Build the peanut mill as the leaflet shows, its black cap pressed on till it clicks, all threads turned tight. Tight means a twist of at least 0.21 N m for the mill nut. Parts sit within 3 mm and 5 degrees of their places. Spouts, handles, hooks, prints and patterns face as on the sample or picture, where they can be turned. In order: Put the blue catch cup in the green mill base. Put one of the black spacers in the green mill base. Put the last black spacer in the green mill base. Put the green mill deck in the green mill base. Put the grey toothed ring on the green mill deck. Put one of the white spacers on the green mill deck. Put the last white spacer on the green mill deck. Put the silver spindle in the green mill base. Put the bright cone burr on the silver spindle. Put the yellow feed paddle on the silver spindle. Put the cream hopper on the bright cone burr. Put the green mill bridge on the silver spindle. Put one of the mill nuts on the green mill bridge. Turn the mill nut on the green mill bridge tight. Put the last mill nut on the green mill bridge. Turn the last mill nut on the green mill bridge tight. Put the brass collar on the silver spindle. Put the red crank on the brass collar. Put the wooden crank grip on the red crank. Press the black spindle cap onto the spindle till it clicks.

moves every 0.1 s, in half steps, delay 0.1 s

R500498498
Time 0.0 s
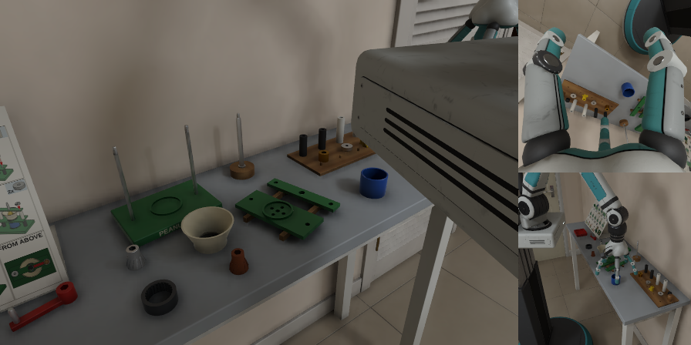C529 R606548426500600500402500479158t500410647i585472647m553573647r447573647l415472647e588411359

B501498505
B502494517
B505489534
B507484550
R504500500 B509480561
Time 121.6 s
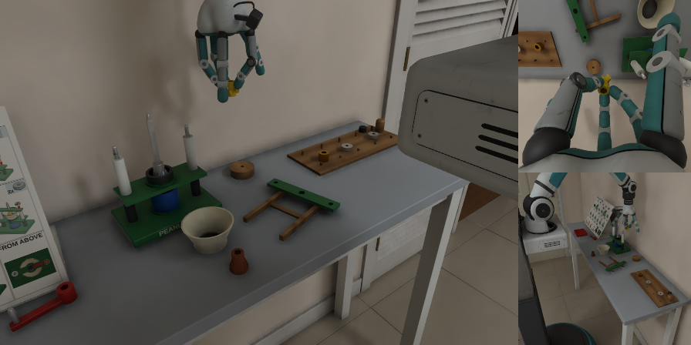C529 R478544421500600501406500533014t500485646i600468640m508511647r491513647l410471645e541422367

R407470446498490502500
R407472444500490502500
R407480442i501499499
R411492445500494500500
R434512461
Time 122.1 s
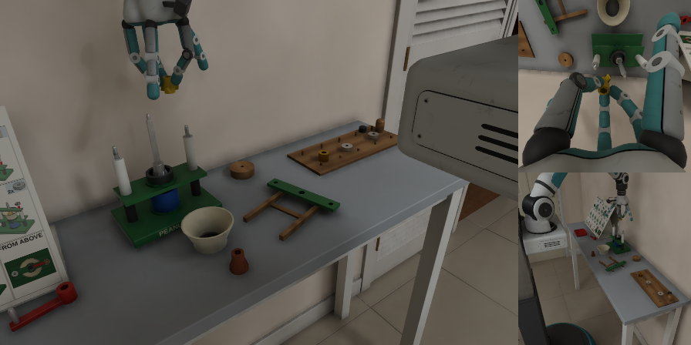C529 R452539406501600500403501526014t500485646i599468641m508511647r491513647l410471645e530428361

R464526477
R487528491
R500522498
R504512500
hold
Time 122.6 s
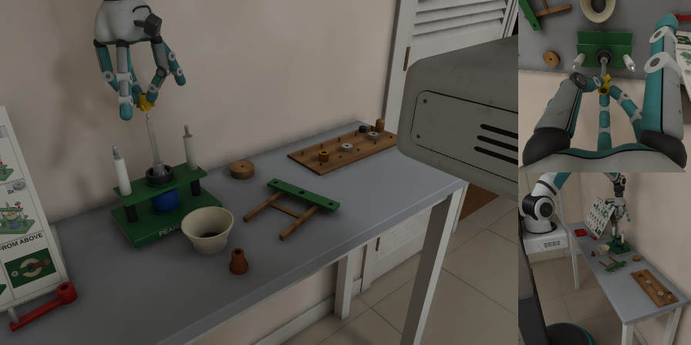C529 R447545403501600500403500525014t500485646i598468641m508511647r491513647l410471645e525432361

R504498498500500502500
hold
hold
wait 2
R504498502
hold
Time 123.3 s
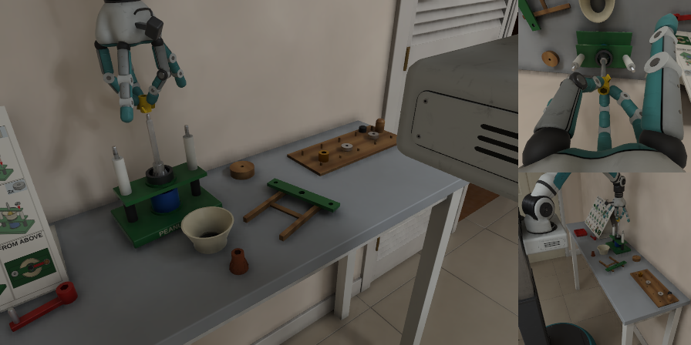C529 R447545403500600500403500525014t500485646i598468641m508511647r491513647l410471645e526432361

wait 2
R504500500
R506502501
R506506501
R504508502
R504510500
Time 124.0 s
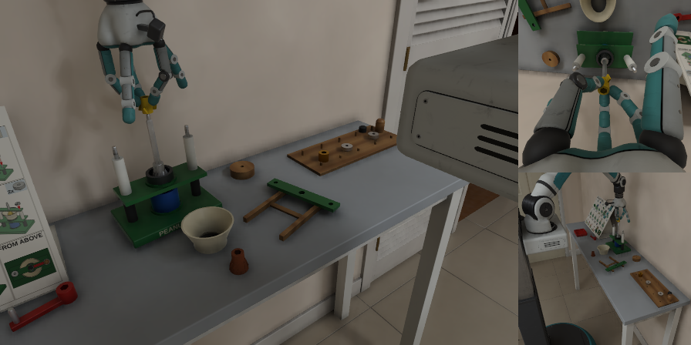C529 R447547403500600500403500525014t500485646i598468641m508511647r491513647l410471645e525432361

R504510500
R504508500
R502508500
R502508500
R502510498
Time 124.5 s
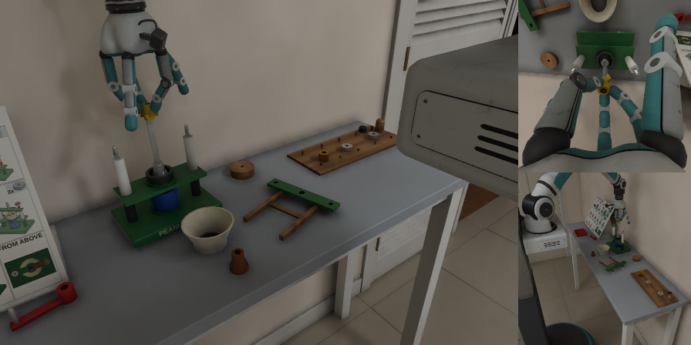C529 R447550404500600500403500525014t500485646i598468641m508511647r491513647l410471645e524434362

R504506498
R504502500
hold
hold
hold
R504524500
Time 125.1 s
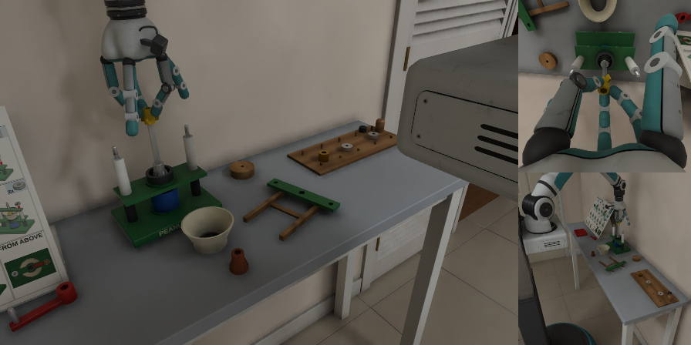C529 R447551404500600500403500525014t500485646i598468641m508511647r491513647l410471645e524434362

R504552500
R502574498
R502578500
R504564500
R504542500t499507496r503494497
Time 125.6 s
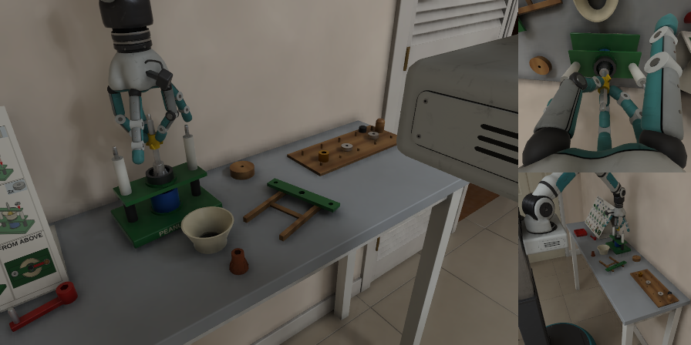C529 R447568404500600500403500525014t500485646i598468641m508511647r491513647l410471645e519443365

R502518498
hold
hold
hold
Rt500504498i501500499m499498499r502497498
R504496500t500500501i501500500m500499500r500499500
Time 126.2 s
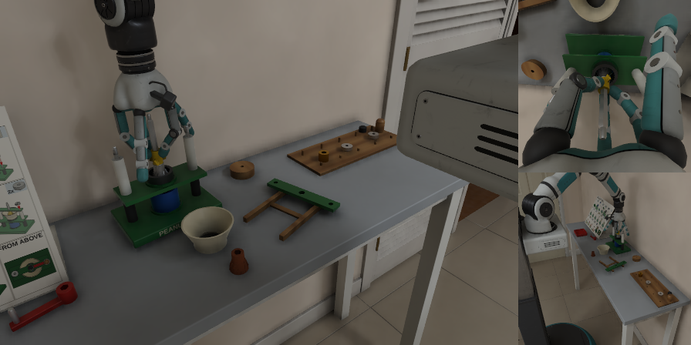C529 R447571403500600500403500525014t500485646i598468641m509511647r490513647l410471645e518445365

Rt500499500m500501500r500501500
R502496500m501501500r499501500
Rt500499499
Ri499500501m501501500r499501500
Rt500495500i500500501m503504500r497504500l499499499
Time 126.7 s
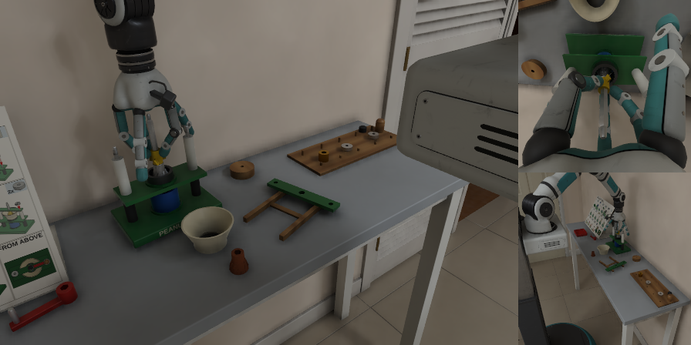C529 R447571403500600500403500525018t500483646i599468641m510513647r489514647l410471645e518445365

R504494500t500492500i507498495m505508500r495506500l488496493
R504478500t500489500m507510500r494508500l487496492
R504456500t500489500i511496491m507510500r494509500l487496492
R504430500t500489500m507510500r493510500l489496492
R504410500t500489500i507498494m507510500r493510500l491497493
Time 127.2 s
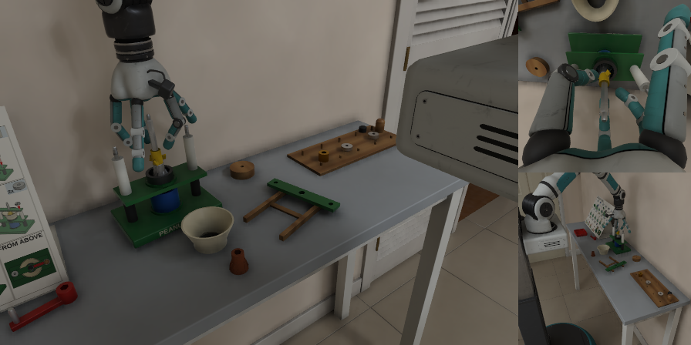C529 R447563403500600500403500525046t500469646i608465634m518524647r482525647l395466635e521440364

R508396495t500488500m507510500r493510500l493498494
R515400489t500488500i503499497m507510500r493510500
R539440465500504500500t500489500m507510500r493510500
R561492445498506498500t500489500m507510500r493510500l499499499
R569536438498506498500t500489500i502499498m507510500r493510500
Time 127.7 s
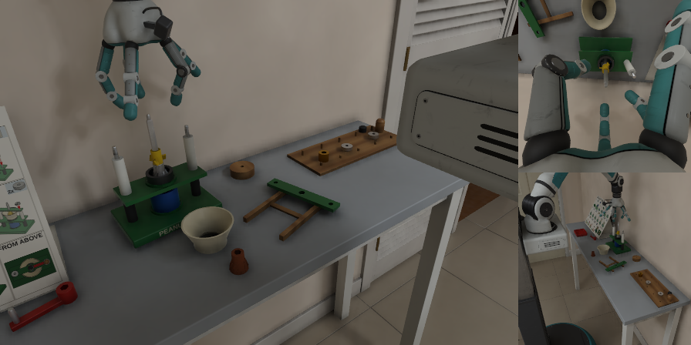C529 R455546397500600500404500528082t500451646i611464631m528539647r471539647l388464630e530426358

R563560442500506500500t500489500m507510500r493510500
R558578449500504500500t500489500m507510500r493509500
R550586456500504500500i501500499
R543594462500506500500
R535596469500506500500
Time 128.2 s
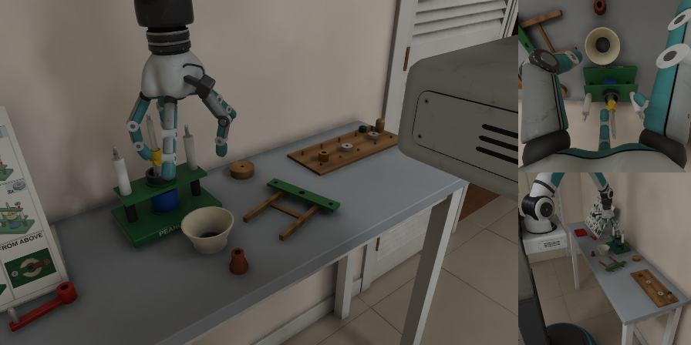C529 R468567384500600500405500532110t500437646i612463630m537551647r463551647l387463629e529426355

R528600478500506500500i502500498
R521598484
R511582491r500501500
R506558497500502502500
R504530500i503499497
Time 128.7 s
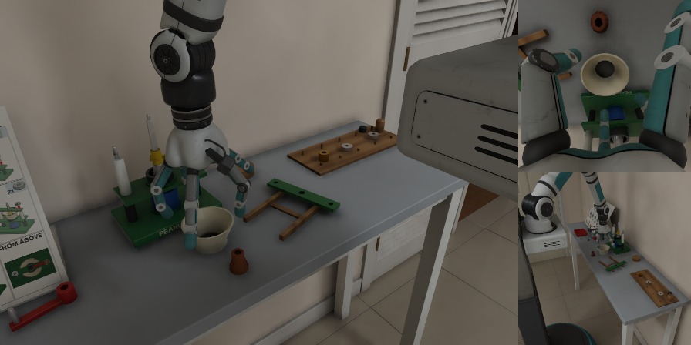C529 R472590380500600500406500535111t500436646i611464631m537551647r463551647l387463629e519439359

hold
hold
Ri502499498
hold
hold
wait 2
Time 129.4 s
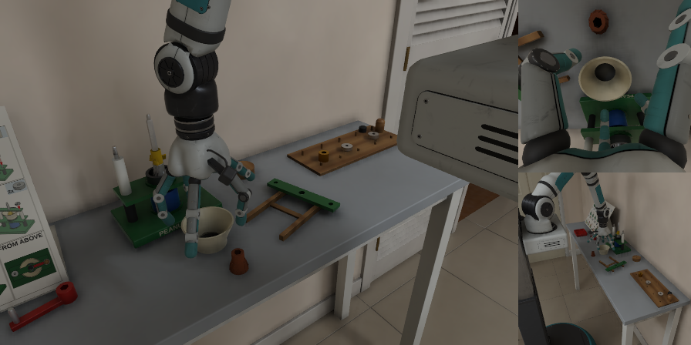C529 R472591380500600500407500536111t500436646i613463629m537552647r463552647l387463629e519439359

R500512500t500503500m498498500r501498500
R500524500t500507500i499500500m496495500r504495500
R500528498t500510500m495492500r506492500
R502522500t500511500m494491500r507491500
R504512500t500511500m493490500r507490500
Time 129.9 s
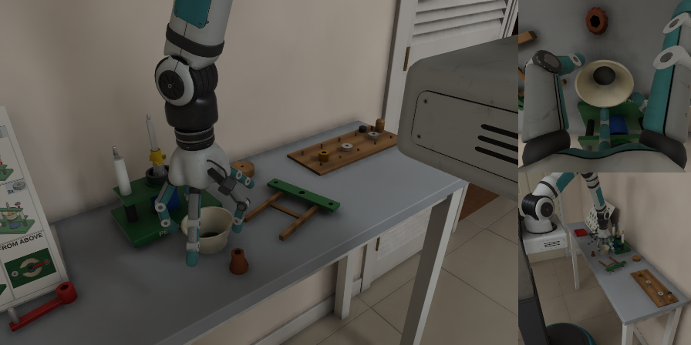C529 R472597380500600500407500536094t500446647i609464632m532545647r468545647l387463629e516444360

Rt500507500m496494500r504494500
Rt500502499i503499497m499498499r501498499l501501501
Rt500505499i501500500m497496499r503496499l506502505
Ri497501503
Rt500508499i495502504m496494499r504495499l506502505
Ri494502505l506502505
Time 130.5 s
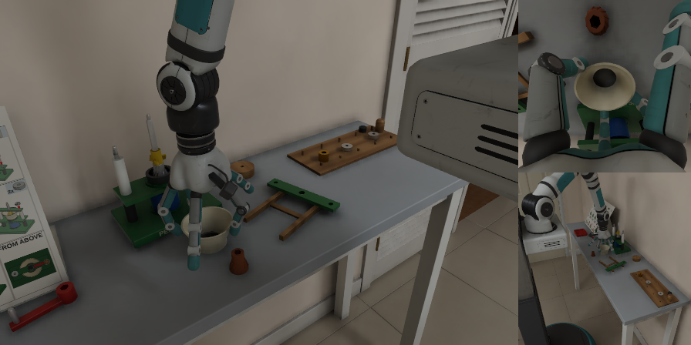C529 R472597380500600500407500536086t500450646i607465634m530542647r470541647l392465633e516444360

Ri494502505l506502505
Ri495502504l506502504
Ri497501502l506502504
Rm495494499l506502504
Rl507502504
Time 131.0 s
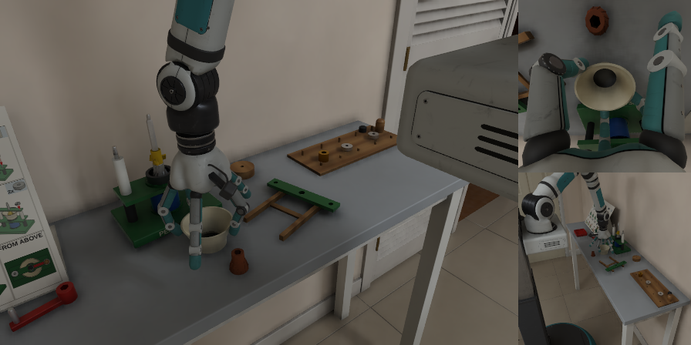C529 R472597380500600500407500536086t500450646i599468640m530542647r470541647l401468640e516444360

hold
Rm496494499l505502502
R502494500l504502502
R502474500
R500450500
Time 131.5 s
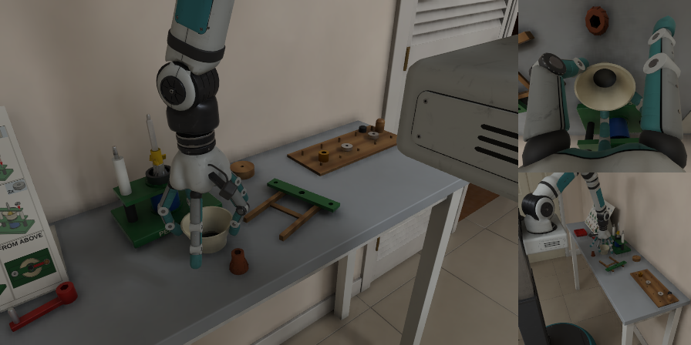C529 R472597380500600500407500536085t500450646i597469642m530541647r470541647l409471644e517443360

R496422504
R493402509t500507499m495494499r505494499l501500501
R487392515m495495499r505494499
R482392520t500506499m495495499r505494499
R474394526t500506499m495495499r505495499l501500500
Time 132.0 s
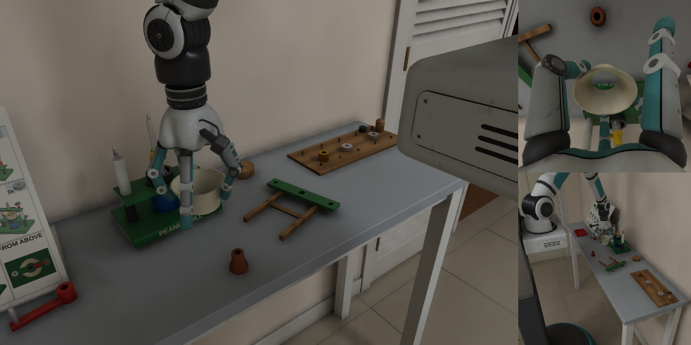C529 R469574383499600500407499536077t500455646i597469642m528538646r473538646l410471645e527428356

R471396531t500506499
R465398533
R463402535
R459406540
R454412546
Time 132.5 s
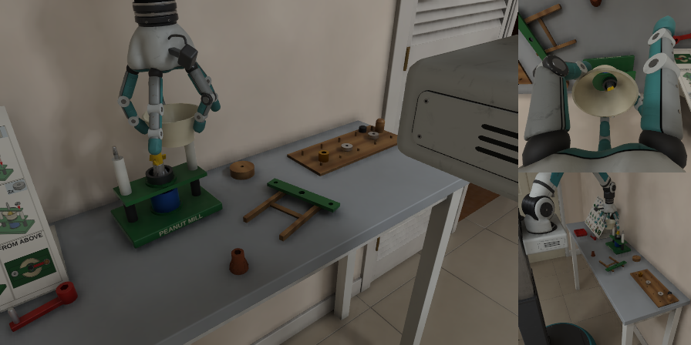C529 R460547391500600500407500536076t500456646i597469642m527538646r473538646l411471645e533422355

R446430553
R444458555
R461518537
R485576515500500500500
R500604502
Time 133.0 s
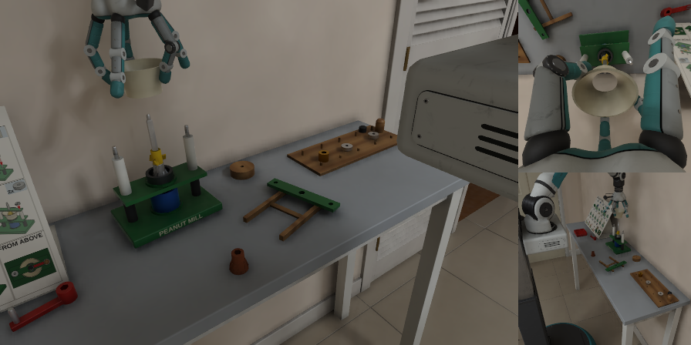C529 R447540403500600500407500536076t500456646i597469642m527538646r473538646l411471645e526431361

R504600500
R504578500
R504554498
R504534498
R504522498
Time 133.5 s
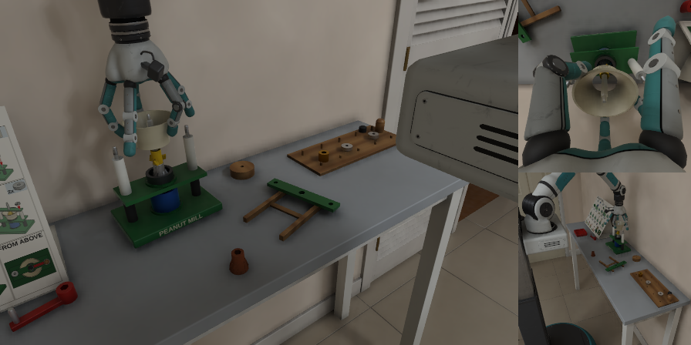C529 R447562403500600500407500536076t500456646i597469642m527538646r473538646l411471645e521440364

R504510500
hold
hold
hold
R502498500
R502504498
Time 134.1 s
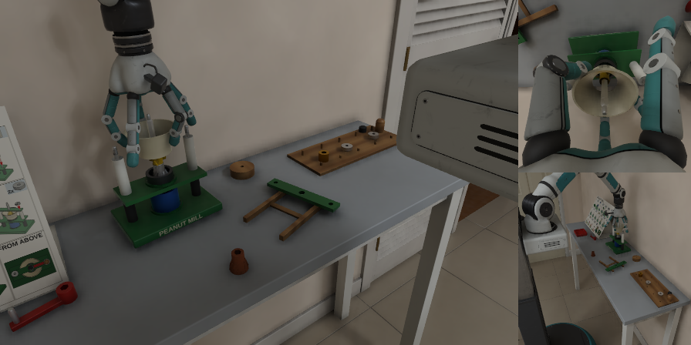C529 R447565403500600500407500536076t500456646i597469642m527538646r473538646l411471645e520441364

R504508496
R504508496
R504508496
R502508496
R502508498
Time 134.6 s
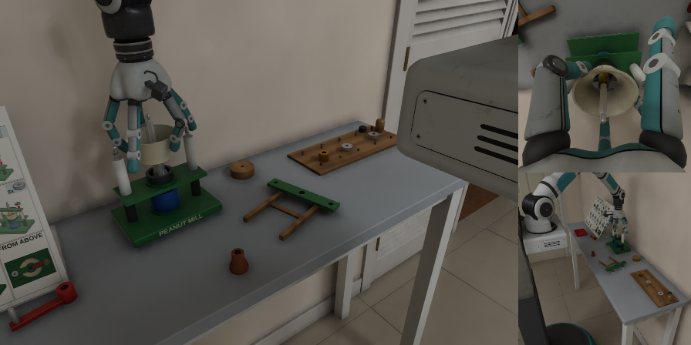C529 R447568402500600500407500536076t500456646i597469642m527538646r473538646l411471645e519442364

R502506500m494495499r505496499
R504508500
R504508500
R504508498
R502508500
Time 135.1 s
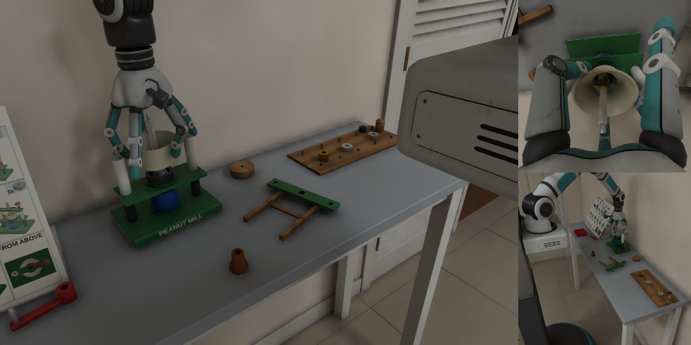C529 R447570402500600500407500536076t500456646i597469642m527538647r473538646l411471645e518444365

R502508500
R504508500
R504508500
R504508500
R502508500
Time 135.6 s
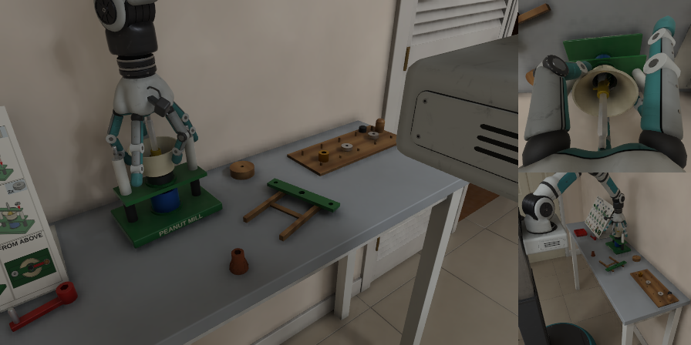C529 R447574402500600500407500536076t500456646i597469642m527538647r473538646l411471645e517446365

R502508498
R502508498
R504506500
hold
hold
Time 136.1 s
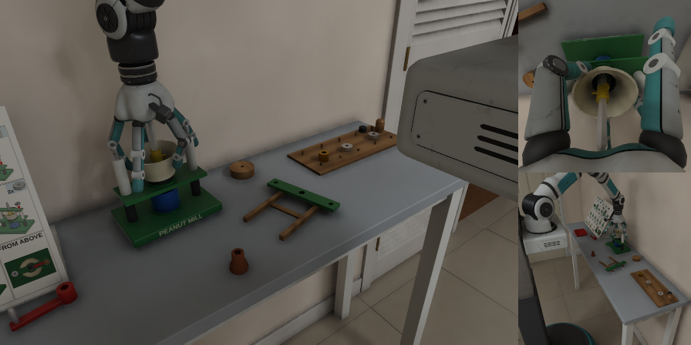C529 R447576402500600500407500536075t500456646i597469642m526538647r474538646l411471645e517447366

hold
Rt500503499i502499499m497496499r503497499
Rt500501500i501500500m499499500r501499500
Rt500499500m500501500r500501500
Rm500501500r500501500
Rt500499500m500501500r500501500
Rt500499500m501501500r499501500
Rt500496500i503499498m502503500r498503500l497499499
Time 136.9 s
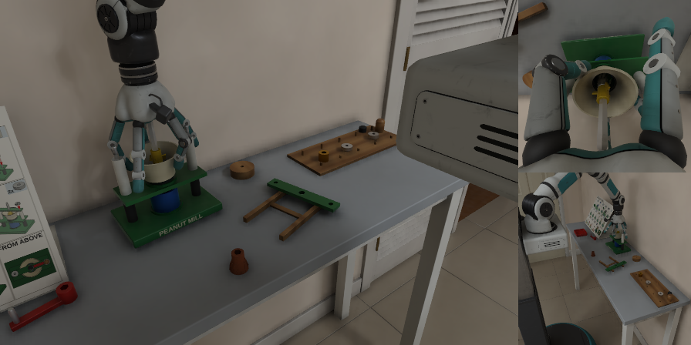C529 R447576402500600500407500536079t500454646i596469643m527540647r473540647l411471645e517447366

Rt500491500i507498495m505505500r495506500l489496494
Rt500488500i508497494m506507499r492509499l485495491
Rt500490501i512496491m506507500r493508500l487496492
Rt500494500r496504500l488496491
Ri507497494m502502500r499501500l491497492
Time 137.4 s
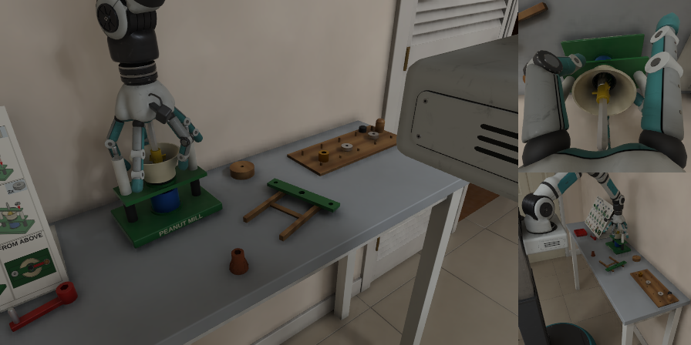C529 R447576402500600500407500536102t500442647i603467638m534547647r465549647l396466636e517447366

Rt500499500i504498496l493498494
Ri505498495
hold
Ri504499497
R502494500
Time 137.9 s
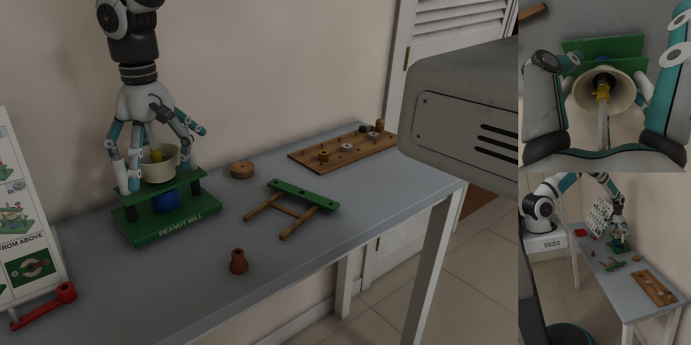C529 R447576402500600500407500536104t500440647i611464630m535548647r465549646l387463629e517447366

R502480500
R502462500
R504440498
R504422498
R504412500
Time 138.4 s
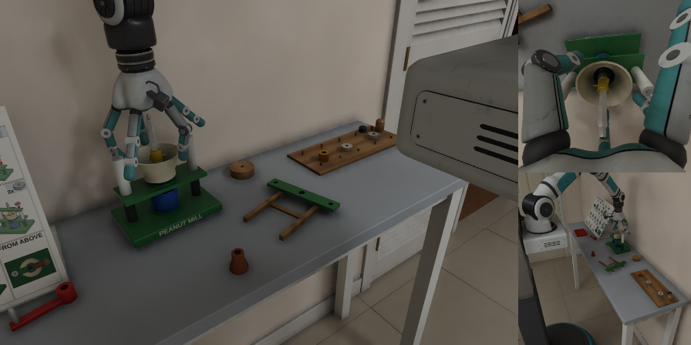C529 R447567402500600500407500536104t500440647i613463629m535548647r465549646l387464629e520440364

R504416500
R502432500
R502452500
R502474500
hold
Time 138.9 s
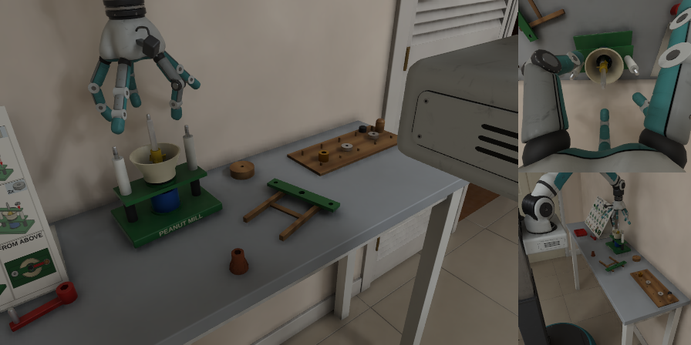C529 R447550402500600500407500536104t500440647i613463629m535548647r465549646l387464629e525433361

hold
R506496499
R518480500500496500500t500504500m498497500r502497500
R534468503500490500500t500507500m496494500r504494500
R565484508500476500500t500510500m494492500r506491500
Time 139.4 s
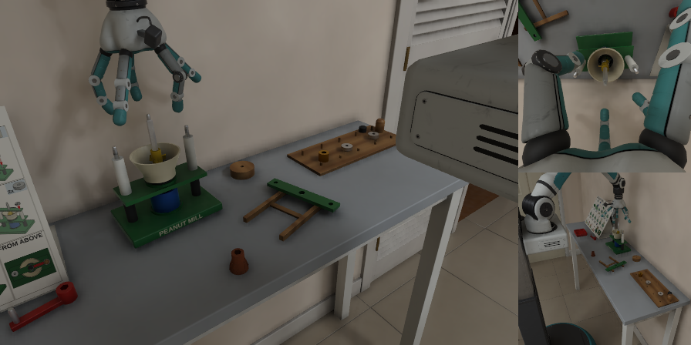C529 R450546403500600500405500532098t500443647i613463629m533546647r466547646l387464629e527430361

R593512512500462500500t500511500m493491500r507490500
R604534513500454500500t500511500m493490500r507490500
R602544513500454500500t500511500m493490500r507491500
R598552514500454500500t500511500m493490500r507491500
R595556512500454498500t500502500m499499500r501499500
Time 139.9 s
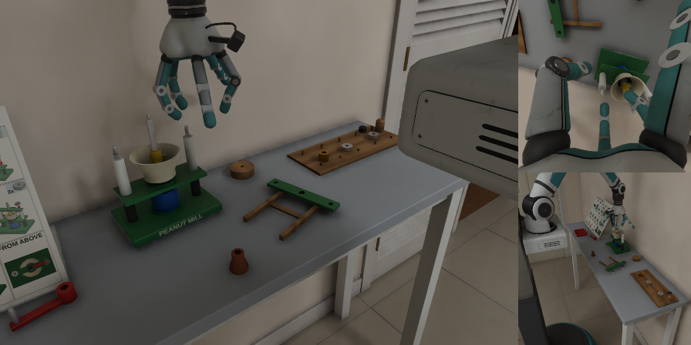C529 R475555406499600500400499494064t500461647i613463629m523532647r476533647l387464629e537423363

R593560512500454498500t500507498i499500501m497495499r503495499l501500501
R593564510500452500500t500502500i500500499m499498500r501499500l500500499
R589566510500452500500t500505500m497496500r503496500
R587568511500454500500m498497500r502497500
R583572511502454500500t500507498i501500499m496495498r504495498l499500499
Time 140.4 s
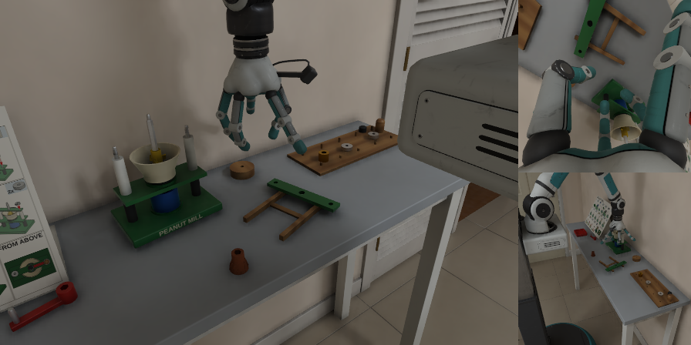C529 R499573409500600499412499452053t500466646i610464632m520528647r479528646l391465632e541425371

R581574511502454500500t500501500i503499497m499499500r500499500l497499497
R575580510500454500500t500502500m499499500r501499500
R565582508500458500500t500497501m501501501r500501501
R545574504502474500500r500500501
R524558502
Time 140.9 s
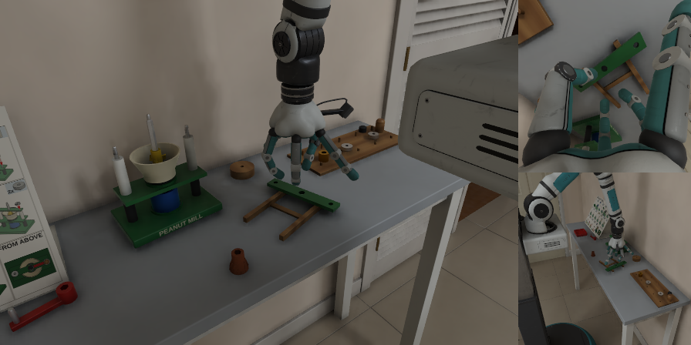C529 R516594412500600500435500424050t500467646i609464632m519526646r481527646l391465633e540436384

R510532499i504499496
hold
R502498500500500500500
hold
R502498500
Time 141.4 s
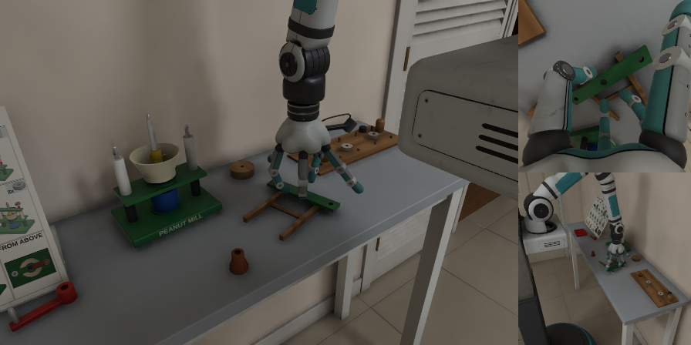C529 R517598412500600500436500424050t500467646i609465632m519526646r480527647l391465633e539439386

hold
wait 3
R502512500
R500524500
R500524500
R502516500
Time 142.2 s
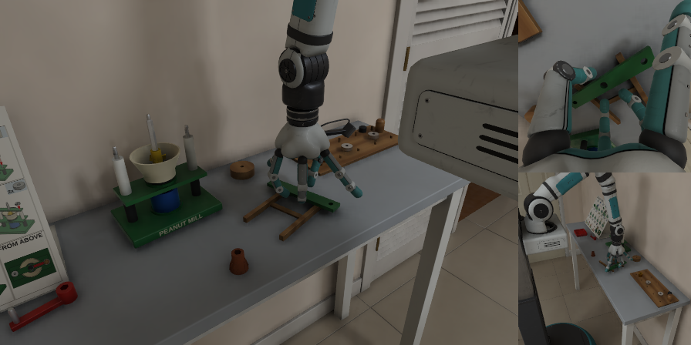C529 R517602412500600500435500424050t500467646i609465632m519526646r480527647l391465633e537443387

hold
R502500500
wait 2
Rt500501500i503499497m499499500r501498500
Rt500505500m497496500r503495500
Rt500508500m495493500r505493500
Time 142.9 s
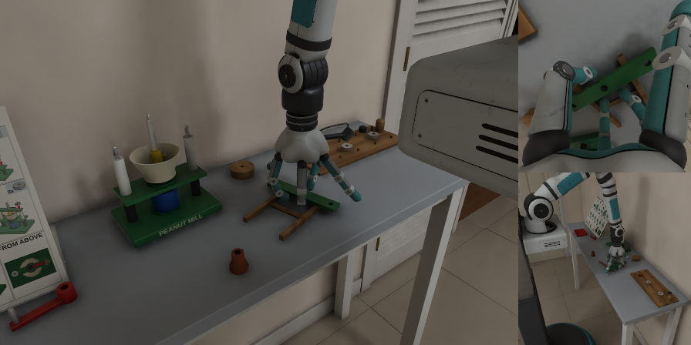C529 R517603412500600500435500424049t500467646i609465632m519526647r481526647l391465633e537443387

Rt500510500m494491500r507491500
Rt500511500m493491500r507491500
Rt500505500m497496500r504495499
Rt500501499m499499499r501498499
Rt500508496i502499498m496494496r504493496l498499498
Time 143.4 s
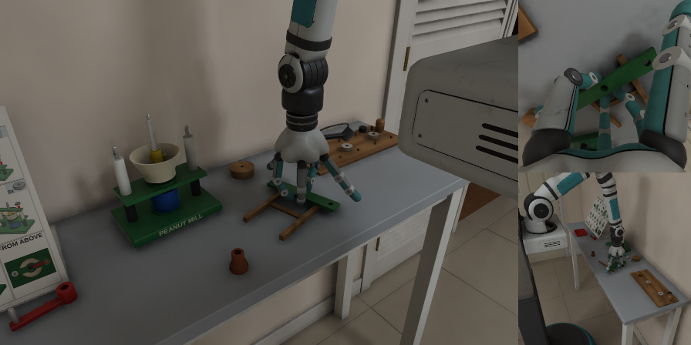C529 R517603412500600500435500424029t500477647i609465632m513518647r487518648l391465633e537443387

Rt500515492i499500501m493488493r508488493l501500500
Rt500520489i496501503m491485491r510485490l504501503
Ri494502505l505502504
Rt500520489i494502505r508485492l504501503
Ri494502505r506485492
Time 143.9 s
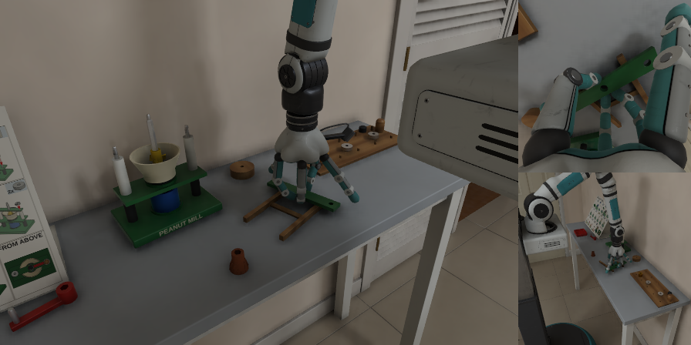C529 R517603412500600500435500424025t500478646i604466637m511517646r490517646l399467639e537443387

Ri496501503m493486492l501500500
hold
R502494500
R500476500m494485492r505484492l497499498
R494454499500506500500
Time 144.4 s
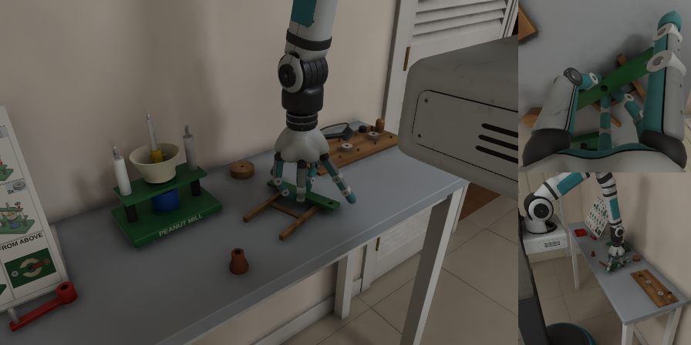C529 R516601412500600500435500424025t500478646i600467640m511517646r490516646l404469643e538442387

R476430496500526500500
R459416493500548500500
R443412493500558500500m496485493r505484492
R435414492500562500500
R429418492500562500500
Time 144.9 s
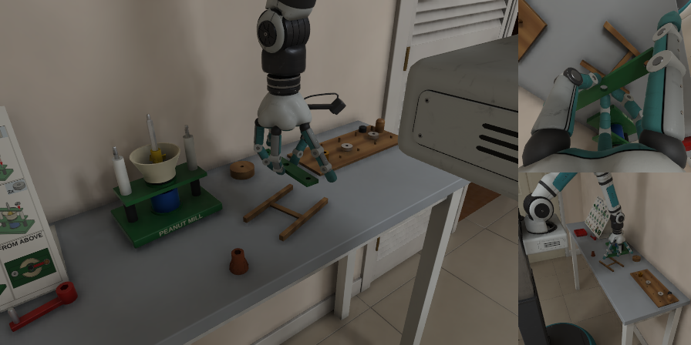C529 R504581410500600500410500456025t500478646i600467640m511516646r490516646l402468641e539429375

R427422492498564500500m496484492r504484492
R425426492498564502500
R423428491500564502500
R421428491500562500500r503483492
R419430491500562500500
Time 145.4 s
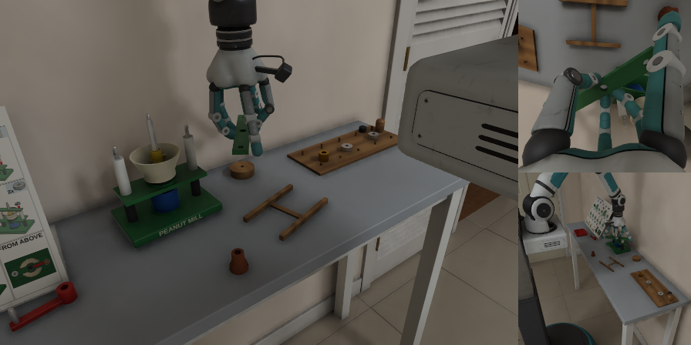C529 R483561408500600500401500512025t500478647i600467640m511516646r490516646l402468641e538424366

R417434491500564502500
R417436489500564502500
R415440489500564500500
R413446489498562500500t500521488m497484492r502483492
R409462490498554502500
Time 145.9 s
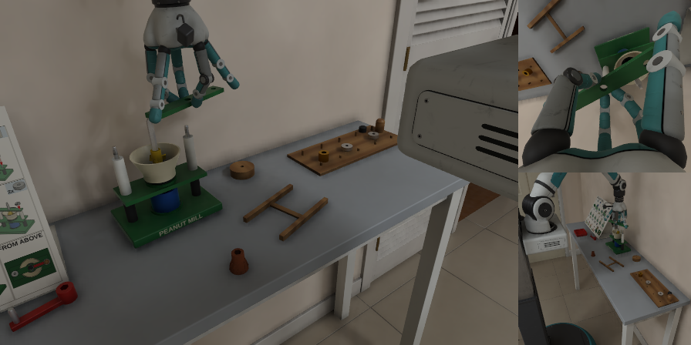C529 R460545406501600500424500565025t500478647i600467640m511516646r489516646l402468641e532426361

R413480489500544502500
R443510493500526502500
R478530496
R500532500m498484492
R504522500
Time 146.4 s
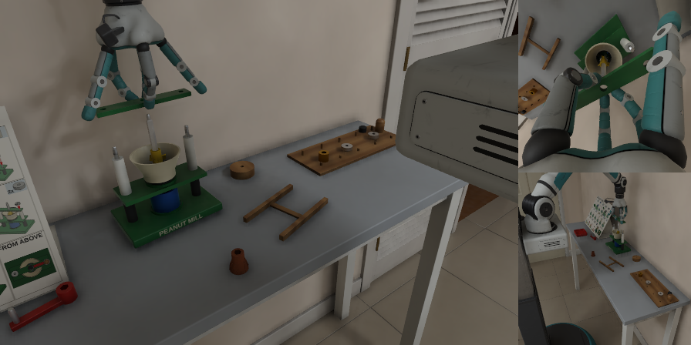C529 R447548404500600500439500580025t500478647i600467640m511516646r489516646l402468641e525434362

R504512500
hold
R504498500
Rm499484493r501483493
hold
